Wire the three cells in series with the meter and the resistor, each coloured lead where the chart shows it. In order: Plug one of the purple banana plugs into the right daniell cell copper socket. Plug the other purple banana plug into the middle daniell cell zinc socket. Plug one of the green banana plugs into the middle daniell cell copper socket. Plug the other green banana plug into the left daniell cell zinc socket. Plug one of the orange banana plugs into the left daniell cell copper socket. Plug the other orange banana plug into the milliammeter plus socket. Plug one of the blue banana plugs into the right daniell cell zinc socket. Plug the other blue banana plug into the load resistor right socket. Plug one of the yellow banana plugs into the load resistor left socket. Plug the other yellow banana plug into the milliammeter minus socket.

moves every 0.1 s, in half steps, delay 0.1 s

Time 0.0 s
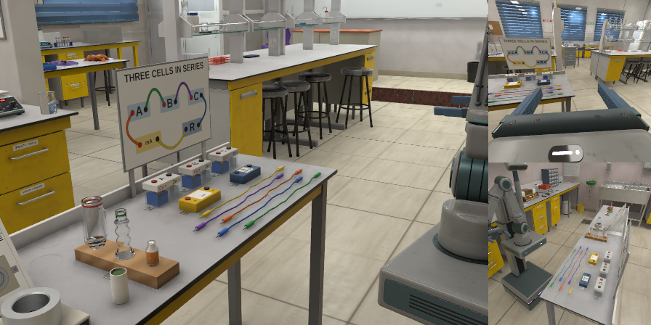C517 R634563576428507569568490572110e634489502

hold
R500504500
R500518500e500518500
R500534500e498536499
R500548500e502546501
R500552500e506546509
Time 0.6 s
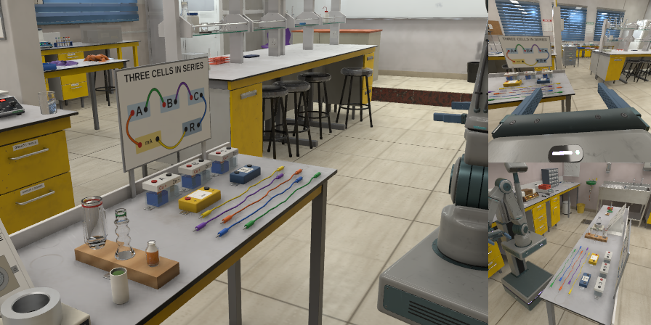C517 R634569576428507569568490573110e634495503

R500550500e504544508
R500544500e500542503
R500540500e500542497
R500542500e500542497
R500534500e494540491
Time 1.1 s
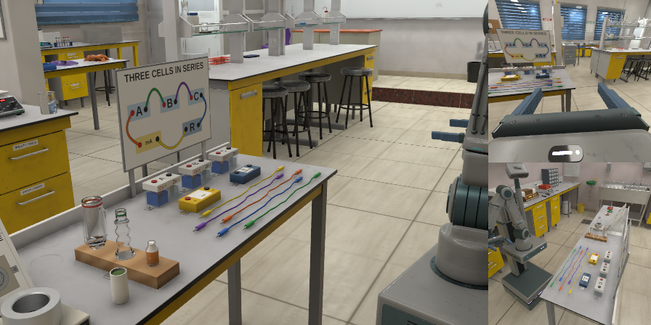C517 R634581576428507569568490572110e635507504

R500518500e492530487
hold
R500500500
hold
hold
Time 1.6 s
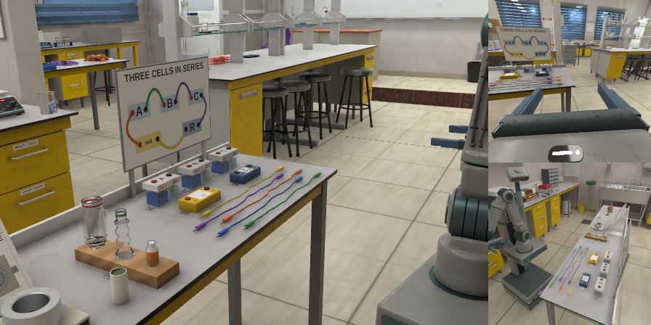C517 R634583576428507569568490573110e634510502

hold
B506500493
B519500479
B535499459
R499502502 B548498443
B554497435
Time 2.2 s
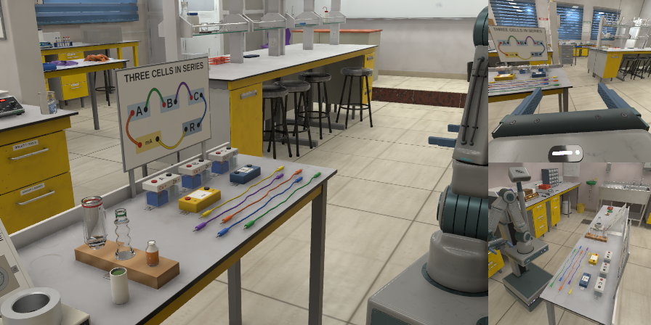C517 R634583583433507574573490567110e627510511

B553497438
B546497447
B533498463
B516499483
R501498498
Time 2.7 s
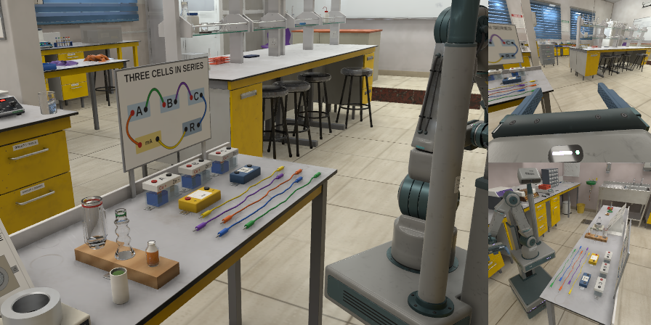C517 R638584598448507585585490552110e618510527

hold
hold
hold
hold
B500500500
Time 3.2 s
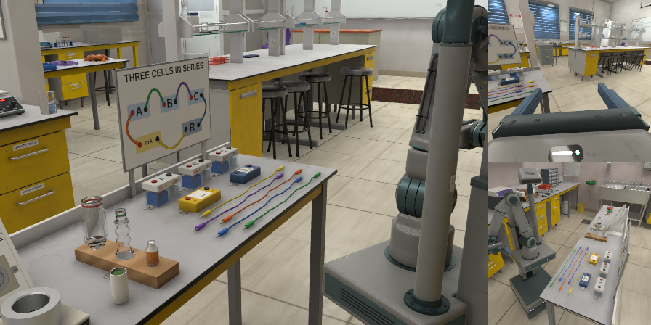C517 R638584598448507585584490553110e618510526

R497502503499498497500
R489506506499492491500
R479510509501484483500
R469516513500476474500
R461522516501468466500
R454526518502462458500
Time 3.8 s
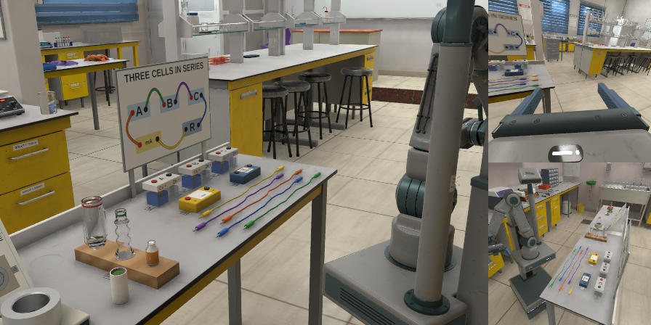C517 R632586600438515577574479563110e618511528

R449530518505454450500
R445532518510446444500
R445536518514438439500
R448538522521430433500
R450536527529422430500
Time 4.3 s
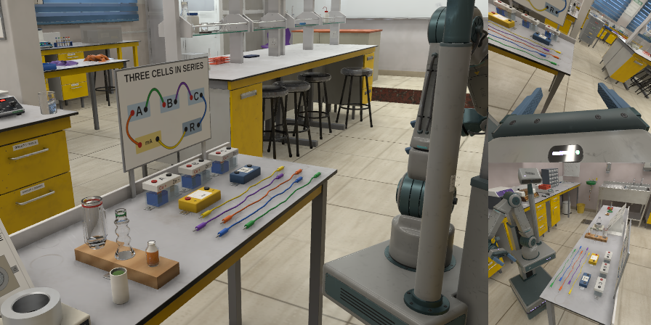C517 R619595605423545546519448583110e616511532

R453530535536414428500
R454522544541406426500
R451514551547400427500e470502520
R438508550547394433500
R423506535540390439500
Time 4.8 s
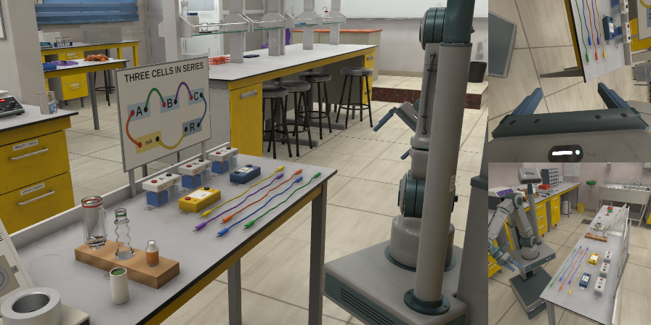C517 R607601616444582511425444534110e610511538

R413508516532390444500
R405510500528390447500
R401506494527390450500
R401498494524390452500
R406492496521394455500e462500497
